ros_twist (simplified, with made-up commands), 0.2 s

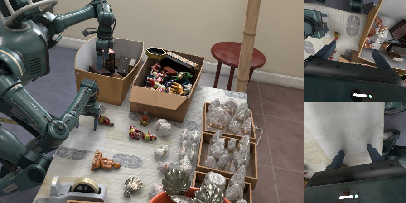R 343 -9 563, 0 0 -100, -100 -8 0, 70. L 350 181 801, 0 0 -100, 0 100 0, 110. Camera 746 -1552 1717, -7 85 -53, 98 16 13

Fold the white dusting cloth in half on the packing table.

right_twist: {linear: {x: 0.029, y: -0.006, z: 0.076}, angular: {x: -0.02, y: 0.00, z: 0.01}}
right_gripper: {position: 0.060}
left_twist: {linear: {x: 0.000, y: 0.000, z: 0.000}, angular: {x: 0.00, y: 0.00, z: 0.00}}
left_gripper: {position: 0.110}
